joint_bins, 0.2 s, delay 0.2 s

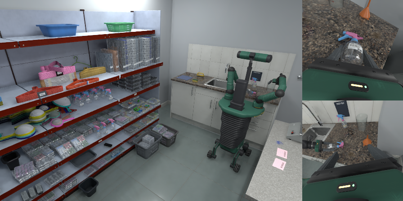R joints 129 58 140 122 -22 53 165, 390 -246 1181, 71 39 -59, 47 -88 0, 110. L joints 49 18 47 128 73 33 56, 502 69 948, 45 -64 -62, -82 -58 0, 70. Torso joints 535. Base. Camera -2495 -713 2021, 65 64 -42, 70 -72 0

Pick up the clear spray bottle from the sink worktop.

128 128 128 128 128 128 128 255 128 128 128 128 128 128 128 225 128 128 128 128
